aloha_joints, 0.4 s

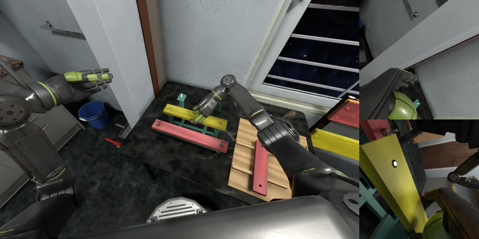R joints 49 27 -37 59 96 -98 -145, 524 -154 127, 31 55 -78, -87 50 0, 50, tips 15 18 124, 24 82 125, 6 83 125, -10 43 56, -22 42 51. L joints 30 18 9 133 50 -92 101, 476 155 433, 36 -93 -11, -84 -37 40, 96, tips 15 12 123, 21 -106 124, 4 -106 125, -13 -107 122, -28 -104 102. Torso joints 453. Base. Head -8 52. Camera 98 -11 665, 61 -9 -79, -14 -99 0
[0.518, 0.308, 0.156, 2.322, 0.881, -1.600, 1.766, 1.00, 0.015, 0.012, 0.123, 0.021, -0.106, 0.124, 0.004, -0.106, 0.125, -0.013, -0.107, 0.122, -0.028, -0.104, 0.102, 0.856, 0.474, -0.640, 1.031, 1.671, -1.713, -2.530, 0.52, 0.015, 0.018, 0.124, 0.024, 0.082, 0.125, 0.006, 0.083, 0.125, -0.010, 0.043, 0.056, -0.022, 0.042, 0.051, 0.453, 0.000, 0.000, 0.000, -0.141, 0.908]

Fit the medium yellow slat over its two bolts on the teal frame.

[0.518, 0.308, 0.156, 2.323, 0.881, -1.600, 1.766, 1.00, 0.015, 0.012, 0.123, 0.021, -0.106, 0.124, 0.004, -0.106, 0.125, -0.013, -0.107, 0.122, -0.028, -0.104, 0.102, 0.850, 0.466, -0.644, 1.003, 1.662, -1.705, -2.558, 0.36, 0.019, 0.059, 0.109, 0.022, 0.057, 0.121, 0.005, 0.063, 0.120, -0.011, 0.043, 0.056, -0.022, 0.042, 0.051, 0.453, 0.000, 0.000, 0.000, -0.141, 0.907]
